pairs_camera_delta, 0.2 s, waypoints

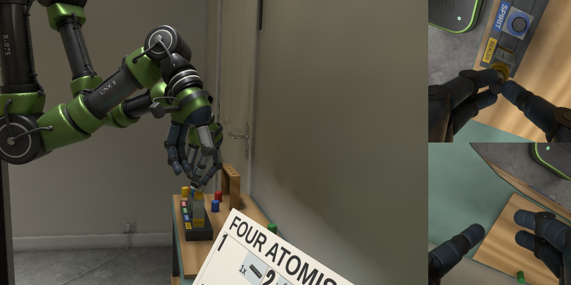R -46 49 768, -3 99 16, -69 -14 71, 28, tips 0 -23 145, 12 22 146, -12 22 147. L -33 95 1027, -11 98 14, 91 5 40, 2, tips 0 10 145, 12 -10 146, -12 -9 146. Base. Camera 1251, 3 -99 -16

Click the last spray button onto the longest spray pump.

R: position x=+0 y=+0 z=+0 rotation rx=-0.1 ry=+0.0 rz=+0.0 grip=-1 thumb thumb_x=+0 thumb_y=+0 thumb_z=+0 index index_x=+0 index_y=+0 index_z=+0 middle middle_x=+0 middle_y=+0 middle_z=+0 | L: position x=+0 y=+5 z=+1 grip=-2 thumb thumb_x=+0 thumb_y=-8 thumb_z=-4 index index_x=+0 index_y=+7 index_z=-2 middle middle_x=+0 middle_y=+5 middle_z=-2 | base forward=+0 left=+0 turn_left=+0.0
